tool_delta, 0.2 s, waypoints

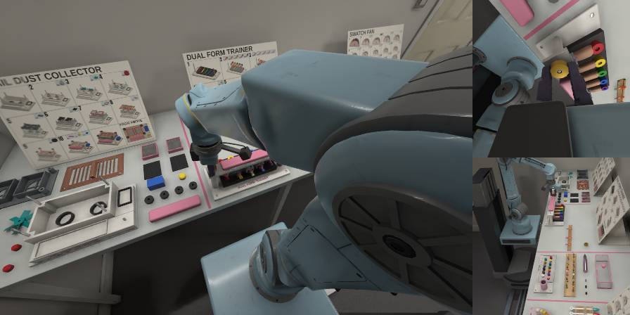R -68 388 298, 0 100 0, -6 0 100, 24. Base. Camera 502, 0 75 66, 100 0 0

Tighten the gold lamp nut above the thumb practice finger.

R506502500500499550490 B500500500
